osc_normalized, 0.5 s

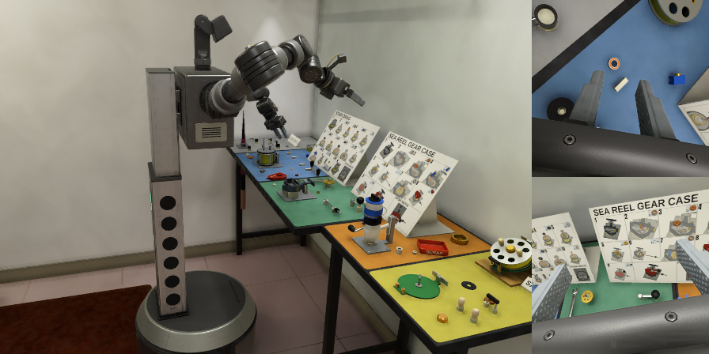R 495 -383 437, 84 19 -50, 17 -98 -9, 110. L 575 434 98, 54 5 -84, 54 -78 30, 34. Base. Camera -222 -1610 642, 31 89 -34, 95 -32 2

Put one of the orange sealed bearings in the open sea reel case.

[0.000, 0.000, 0.000, 0.000, 0.000, 0.000, -1.00, 0.209, 0.036, -0.145, 0.488, -0.003, 0.008, 0.38, 0.000, 0.000, 0.000]
